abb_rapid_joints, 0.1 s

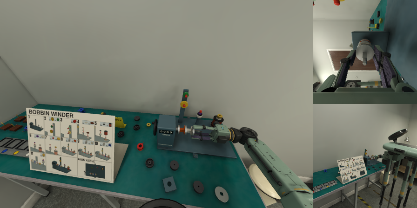R joints 88 82 -98 87 -8 90 -7, 630 -141 115, 0 100 -1, -1 -1 -100, 48. Torso joints 606. Base. Camera 243 12 552, 80 11 -58, 14 -99 0
MoveAbsJ [87.8,82.0,-97.6,87.2,-7.9,89.7,-7.4], vmax, fine, tool0;
g_MoveTo 48.1;
Set_torso [606.4];
Set_base [0.0,0.0,0.0];

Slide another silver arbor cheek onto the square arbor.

MoveAbsJ [87.9,82.0,-97.5,87.8,-8.0,89.3,-7.3], vmax, fine, tool0;
g_MoveTo 40.2;
Set_base [0.0,-0.1,0.0];
